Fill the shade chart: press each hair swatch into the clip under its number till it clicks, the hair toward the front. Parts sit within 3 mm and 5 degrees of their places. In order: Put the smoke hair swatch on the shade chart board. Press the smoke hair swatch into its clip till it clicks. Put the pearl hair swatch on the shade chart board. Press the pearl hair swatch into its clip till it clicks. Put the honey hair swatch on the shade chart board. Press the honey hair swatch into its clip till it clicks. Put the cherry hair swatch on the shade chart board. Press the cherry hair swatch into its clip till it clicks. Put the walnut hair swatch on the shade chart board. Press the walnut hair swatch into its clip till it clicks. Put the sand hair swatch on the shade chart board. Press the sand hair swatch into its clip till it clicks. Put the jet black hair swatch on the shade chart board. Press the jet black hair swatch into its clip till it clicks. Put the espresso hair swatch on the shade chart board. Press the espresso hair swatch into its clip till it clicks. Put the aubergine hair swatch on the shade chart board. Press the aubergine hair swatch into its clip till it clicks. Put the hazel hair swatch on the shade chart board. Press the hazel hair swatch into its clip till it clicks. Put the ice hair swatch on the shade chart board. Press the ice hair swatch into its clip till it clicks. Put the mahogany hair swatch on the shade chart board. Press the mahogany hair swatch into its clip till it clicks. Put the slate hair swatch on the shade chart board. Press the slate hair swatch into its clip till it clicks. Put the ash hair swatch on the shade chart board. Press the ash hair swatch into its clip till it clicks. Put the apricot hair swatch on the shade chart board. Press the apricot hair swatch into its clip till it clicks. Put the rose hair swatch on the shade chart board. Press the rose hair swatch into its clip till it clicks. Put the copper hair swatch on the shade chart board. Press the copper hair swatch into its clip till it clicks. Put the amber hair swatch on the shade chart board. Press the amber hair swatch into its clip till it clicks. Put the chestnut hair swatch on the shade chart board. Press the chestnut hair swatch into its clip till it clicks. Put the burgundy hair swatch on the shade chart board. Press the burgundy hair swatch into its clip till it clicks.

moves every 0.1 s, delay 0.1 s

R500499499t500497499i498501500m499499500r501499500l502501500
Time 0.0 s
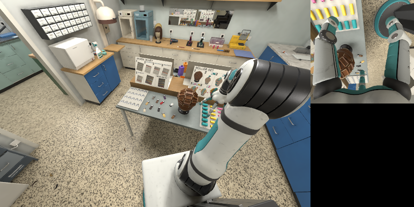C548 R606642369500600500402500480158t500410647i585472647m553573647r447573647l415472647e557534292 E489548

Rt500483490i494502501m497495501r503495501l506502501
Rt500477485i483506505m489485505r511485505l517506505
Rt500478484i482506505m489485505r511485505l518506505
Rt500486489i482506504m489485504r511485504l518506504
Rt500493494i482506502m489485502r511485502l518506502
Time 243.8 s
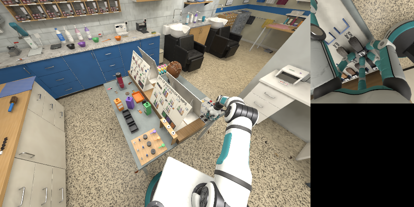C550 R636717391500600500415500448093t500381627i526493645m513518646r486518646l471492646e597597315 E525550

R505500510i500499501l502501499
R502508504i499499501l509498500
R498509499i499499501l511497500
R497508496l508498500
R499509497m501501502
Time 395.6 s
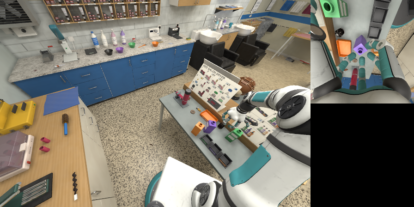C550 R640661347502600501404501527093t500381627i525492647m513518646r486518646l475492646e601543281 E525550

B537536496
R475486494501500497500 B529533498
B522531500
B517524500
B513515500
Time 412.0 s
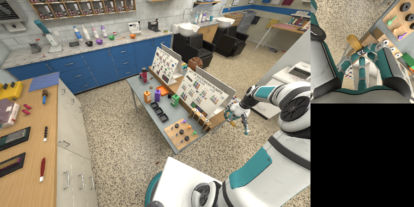C550 R634655347501600500469500595093t500381627i518497644m513518647r486518646l483497643e585541275 E525550

B537456500
B539455500
B538456500
B534461500
B528468500
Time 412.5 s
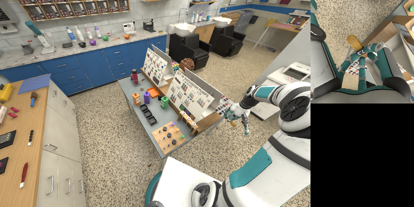C550 R633656347500600500468500595093t500381627i518497644m513518647r486518646l483497643e582541275 E525550

B520478499
B510488499
B505496500
B509496500
B518492500
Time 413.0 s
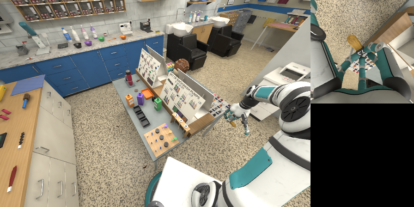C550 R632656347500600500468500595093t500381627i518497644m513518647r486518646l483497643e582541274 E525550

B527486500
B534482500
B540479500
B545477500
B547476499
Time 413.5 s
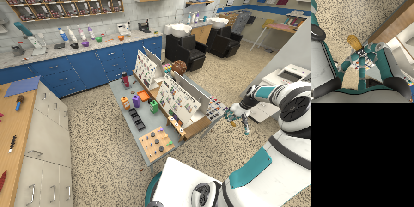C550 R633656347500600500469500595093t500381627i518497644m513518647r486518646l483497643e583541275 E525550

B548475499
B547476500
B545477500
B540480500
B534483500
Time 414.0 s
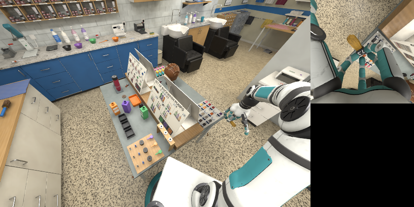C550 R633656347500600500468500595093t500381627i518497644m513518647r486518646l483497643e583541275 E525550

B527486500
B518490500
B509495500
hold
hold
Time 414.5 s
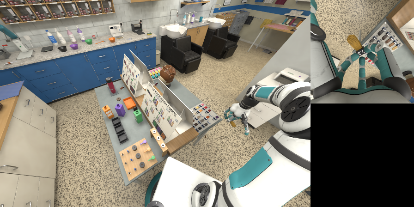C550 R633656346500600500468500595093t500381627i518497644m513518647r486518646l483497643e582541274 E525550

hold
hold
hold
hold
hold
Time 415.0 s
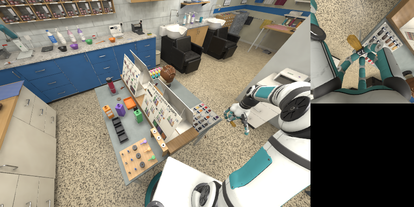C550 R633656347500600500468500595093t500381627i518497644m513518647r486518646l483497643e583541275 E525550

R499501502
R498503507500499500500
R497505510500498500500
R497507513500495500500
R495513522500488500500
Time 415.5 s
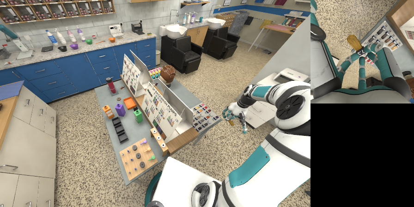C550 R632658351500600500466501594093t500381627i518497644m513518647r486518646l483497643e583543277 E525550

R492518531500480500500
R491522535501474500500
R491523535501471500500
R492522532501470500500
R493522530501470500500
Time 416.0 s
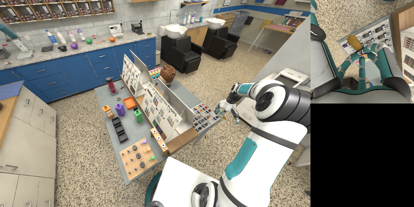C550 R628669368500600499430501571093t500381627i518497644m513518647r486518646l483497643e586552290 E525550

R493523528501470500500
R493524526500470500500
R493524525500470500500
R494525524501470500500
R495527523501470500500
